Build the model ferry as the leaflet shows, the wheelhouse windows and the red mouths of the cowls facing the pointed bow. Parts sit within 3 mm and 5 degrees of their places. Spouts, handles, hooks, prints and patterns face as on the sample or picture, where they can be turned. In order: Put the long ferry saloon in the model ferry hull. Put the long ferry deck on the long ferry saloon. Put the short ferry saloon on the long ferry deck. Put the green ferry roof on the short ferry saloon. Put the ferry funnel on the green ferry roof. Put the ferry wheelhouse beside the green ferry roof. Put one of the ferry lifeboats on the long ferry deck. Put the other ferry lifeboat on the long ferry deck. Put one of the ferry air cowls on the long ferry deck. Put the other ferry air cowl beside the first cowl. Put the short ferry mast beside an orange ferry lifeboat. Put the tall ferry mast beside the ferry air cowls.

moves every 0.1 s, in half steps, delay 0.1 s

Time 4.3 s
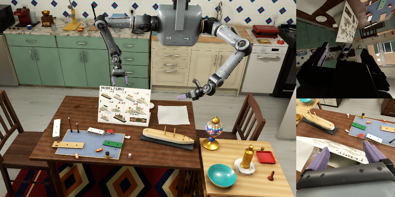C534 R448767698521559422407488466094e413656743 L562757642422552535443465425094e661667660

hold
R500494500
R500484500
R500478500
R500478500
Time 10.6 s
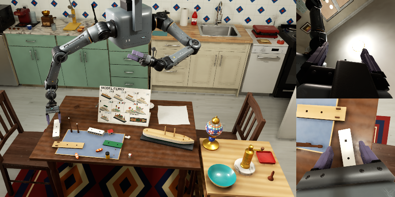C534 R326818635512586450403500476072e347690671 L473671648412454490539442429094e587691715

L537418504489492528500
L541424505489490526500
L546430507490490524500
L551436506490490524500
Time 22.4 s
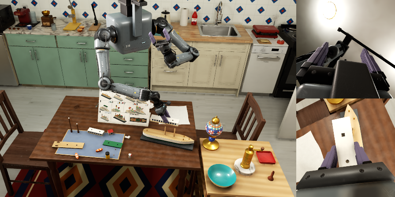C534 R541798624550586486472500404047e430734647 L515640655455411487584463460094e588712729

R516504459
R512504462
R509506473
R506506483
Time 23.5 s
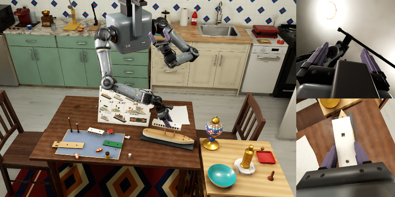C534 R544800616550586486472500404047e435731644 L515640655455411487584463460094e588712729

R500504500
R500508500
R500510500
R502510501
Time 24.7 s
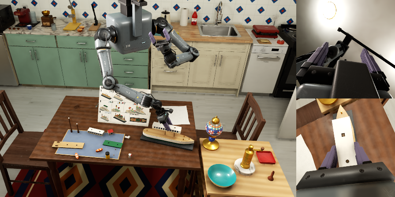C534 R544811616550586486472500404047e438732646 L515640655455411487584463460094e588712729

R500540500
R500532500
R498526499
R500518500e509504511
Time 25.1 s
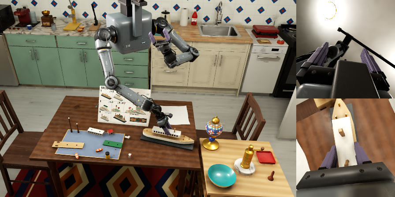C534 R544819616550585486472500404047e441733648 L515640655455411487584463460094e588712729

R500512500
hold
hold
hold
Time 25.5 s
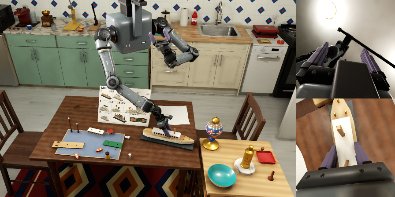C534 R544821616550586486472500404047e442733649 L515640655455411487584463460094e588712729

R500502500500500500513
hold
hold
hold
hold
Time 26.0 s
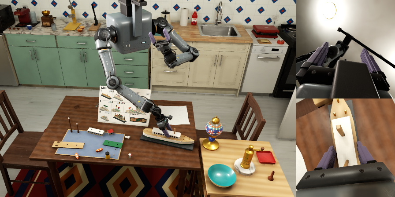C534 R544821616550586486472500404060e443733649 L515640655455411487584463460094e588712729

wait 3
R500480500
R498458499
R490434497500510500500
R480418496500522500522
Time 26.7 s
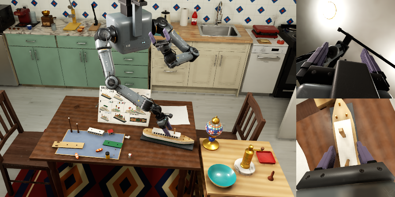C534 R544812615549585484469500405060e437733647 L515640655455412487584463460094e588712729

R454416491502536501500e436516504
R427426487502546501500e424522515
R402452485500550500500e413520520
R385478484500552500500e408514525
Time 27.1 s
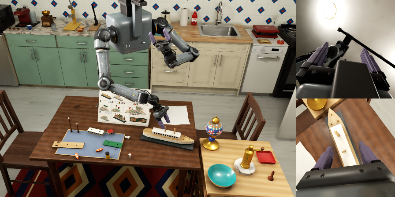C534 R532797613544586472445501416082e421737650 L515640655455412487584463460094e588712729

R379500484499552502500e410508525
R377510483499552502500
R377514483500552500500
R377514483500550500500
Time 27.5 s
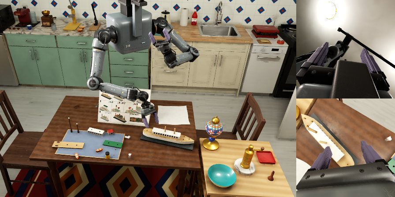C534 R505797610529586457417500444082e401737654 L515640655455412487584463460094e588712729

R377514485500550500500
R378512486500552500500
R378512487499552502500
R378512487499550502500e444488530
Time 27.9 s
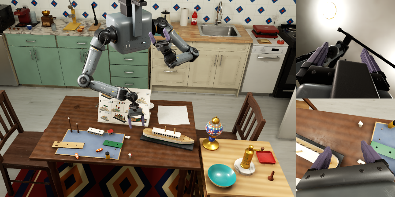C534 R478800606511586450402501480082e386733659 L515640655455412487584463460094e588712729

R378512487500550500500e448490538
R379514490500550500500
R377512489499550502500
R377512489499550502500
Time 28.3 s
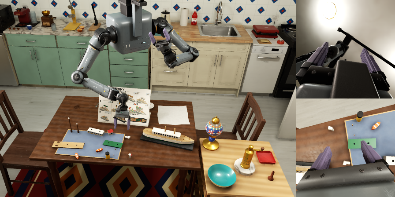C534 R451802604491586449402501519082e375731667 L515640655455412487584463460094e588712729

R379512492500550500500
R379512492500552500500
R379512492501552503500
R381512491501550503500
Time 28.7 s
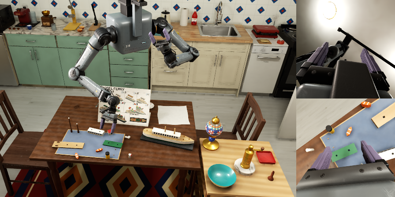C534 R424805602472586457417500555082e370732680 L515640655455412487584463460094e588712729

R380512492499550502500
R380510494499550502500
R380510494500550500500
R384514494500550500500
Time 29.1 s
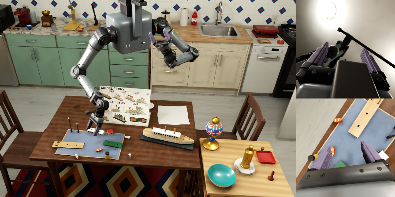C534 R397808600457586471444500583082e373736689 L515640655455412487584463460094e588712729

R388520495499550502500
R395526493499546502500
R410536494500542500500
R427544497500538500500
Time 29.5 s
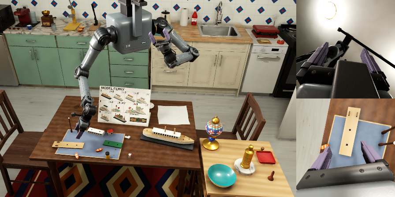C534 R372813599450586489478499597082e378739688 L515640655455412487584463460094e588712729

R446550497499534502500e528510465
R461550498499528502500
R477546499500518500500
R486540498498510499500
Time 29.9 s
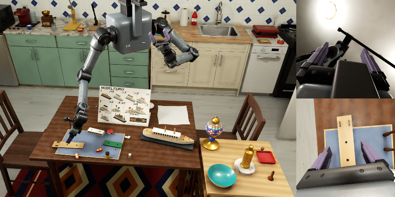C534 R361824599449586502502499600082e384741680 L515640655455411487584463460094e588712729

R494530498
R498520499499502502500
hold
R501502498
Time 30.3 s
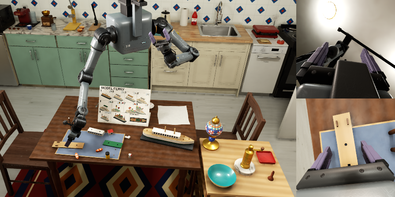C534 R359830599448585503506500600082e385741677 L515640655455411487584463460094e588712729

hold
R500500500
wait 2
R504512499501500498500
R511524499
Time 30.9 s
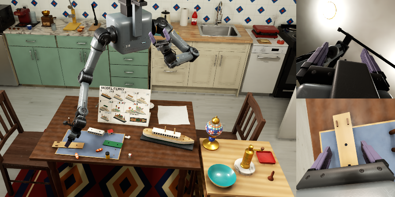C534 R359830599448586503505500600082e386741677 L515640655455411487584463460094e588712729

R511526499
R504524499
R500518500
R500512500
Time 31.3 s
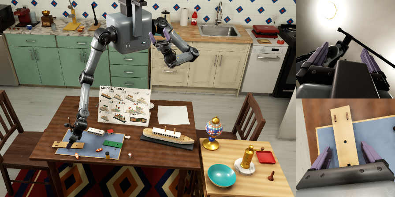C534 R361836598449586503505500600082e388741674 L515640655455411487584463460094e588712729

hold
R500502500
R499500502500498500500
hold
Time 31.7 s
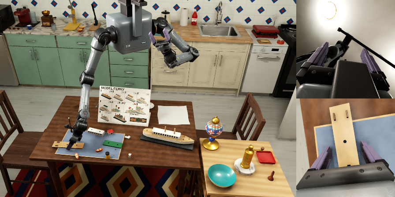C534 R361837598449586503505500600082e388741674 L515640655455411487584463460094e588712729

hold
R501500498500500500460
R501500498500500500460
R500500500500500500460
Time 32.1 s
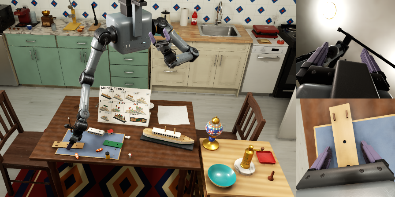C534 R361837598449586503505500600077e388741674 L515640655455411487584463460094e588712729

R500500500500500500460
R500500500500500500460
R500500500500500500490
R500500500500500500490
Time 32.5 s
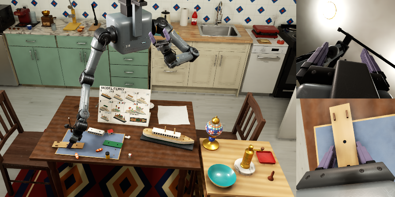C534 R361837598449586503505500600057e388741674 L515640655455411487584463460094e588712729

R500500500500500500490
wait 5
R500482500
R500458500
R498434499
R498416499
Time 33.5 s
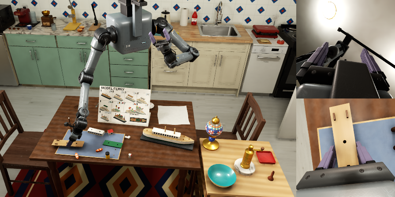C534 R361828598449586502504500600057e385741678 L515640655455412487584463460094e588712729

R498406499
R500406500
R500412500
R498424499
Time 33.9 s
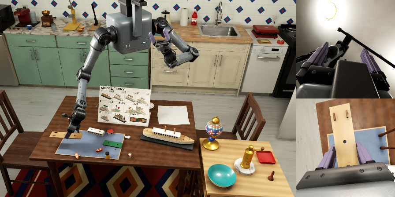C534 R361808598449586502504500600057e380740685 L515640655455412487584463460094e588712729

R498438499
R500450500
R500466500
R498480499
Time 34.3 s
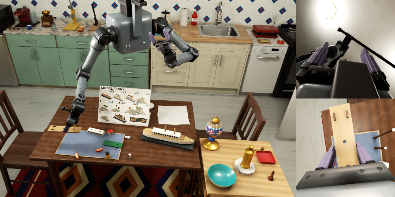C534 R361797598449586503505500600057e379740687 L515640655455412487584463460094e588712729

R498490499
R500496500
hold
hold
B500501500
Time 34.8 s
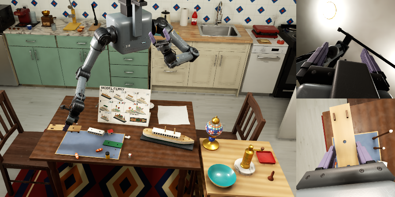C534 R361795598449586503505500600057e379739687 L515640655455411487584463460094e588712729

B501504500
B504509500
B506516500
B509523500
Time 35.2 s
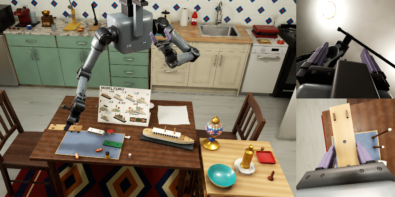C534 R364795599449586503505500600057e383740687 L519640656455411487584464460094e592712730

B511529500
B513535500
B515540500
B517545500
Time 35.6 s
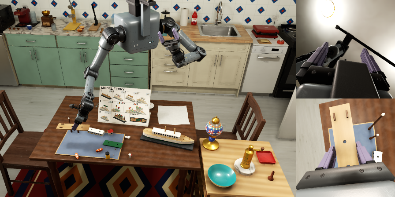C534 R380795602449586503505500600057e399740691 L535640659455411487584464460094e608712733

B519550500
B520555500
B521558500
B522560500
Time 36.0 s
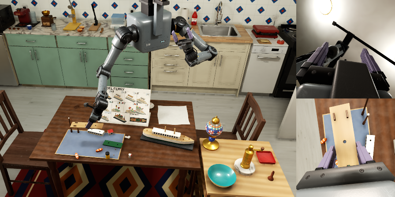C534 R406795608449586503505500600057e424740696 L560640664455411487584463460094e633712738

B524563500
B524565500
B525566500
B525566500
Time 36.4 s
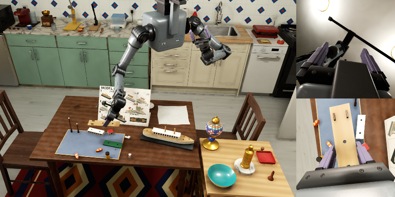C534 R436795614449586503504500600057e454740702 L590640670455412487584463460094e663712744

B525566500
B524565500
B523563500
B522561500
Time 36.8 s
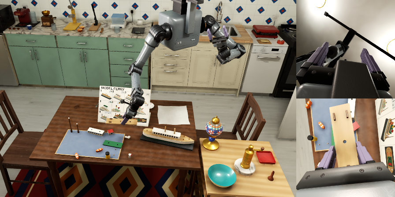C534 R466795620449586503505500600057e484740708 L620640676455412487584463460094e693712751

B522558500
B521555500
B519551500
B517546500
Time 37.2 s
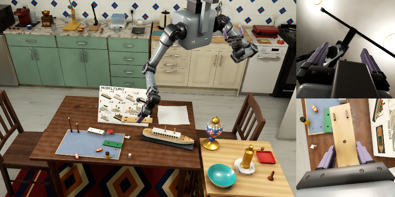C534 R495795626449586503505500600057e510739713 L649640682455412487584463460094e719712756

B515541500
B513536500
B511530500
B509524500
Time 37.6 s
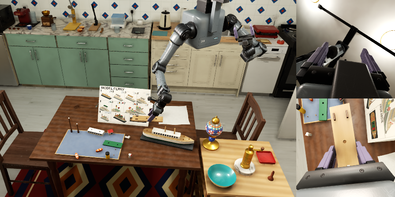C534 R509796629449586503505500600057e527739717 L663640685455412487584463460094e736712760

B507518500
B504511500
B502504500
hold
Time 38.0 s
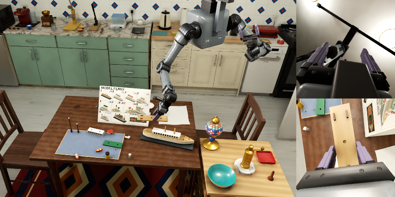C534 R515796630449586503505500600057e533739718 L669640686455412487584463460094e742712761

hold
hold
hold
R509500490
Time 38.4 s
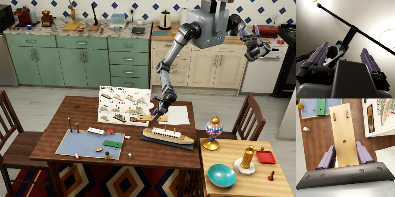C534 R514795630449586503505500600057e533740718 L669640686455412487584463460094e742712761

R521500480500504500500
R536502468500510500500
R547504461500516500500
R549504459500520500500
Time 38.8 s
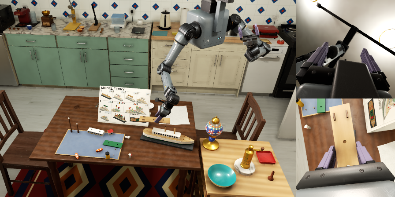C534 R522796624449586507512499599057e536739709 L669640686455411487584464460094e742712761

R547504461500520500500
R543506466500516500500
R535508471498512499500
R526510477498508499500
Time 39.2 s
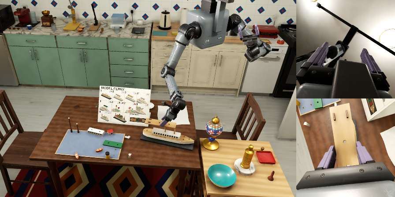C534 R531797616450586513524500597057e542739697 L669640686455411487584463460094e742713761

R521512482500506500500
R514510488
R509506492
R503504497
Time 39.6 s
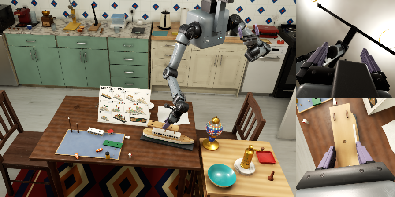C534 R534800613451586514527500596057e545738693 L669640686455411487584463460094e742712761

hold
R500500500
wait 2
R510502508
R521504513
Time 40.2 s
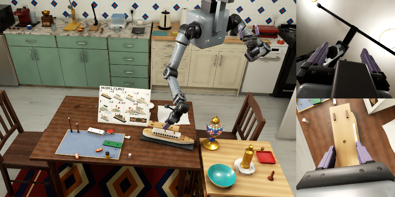C534 R535800613451586514527500596057e546738694 L669640686455411487584463460094e742712761

R526506517
R522506516
R516508509
R509506505
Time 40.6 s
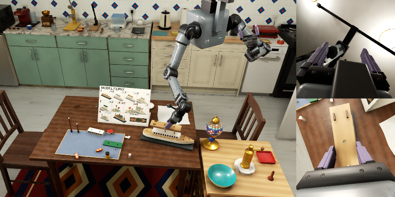C534 R540801616451586514527500596057e546739696 L669640686455412487584463460094e742712761

hold
R500500500
hold
hold
R500500500
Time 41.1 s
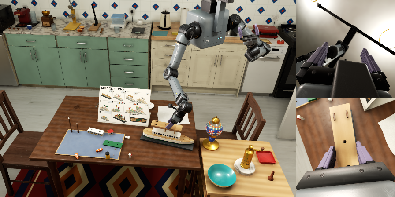C534 R540802617451586514527500596057e546740696 L669640686455411487584463460094e742712761

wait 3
R498502499
R498506499
R501508498
R503510499
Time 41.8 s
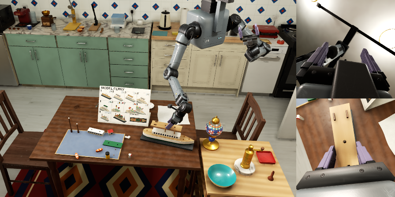C534 R540803617451586514527500596057e547740696 L669640686455411487584463460094e742712761

R500510500
R500508500
R500504500
hold
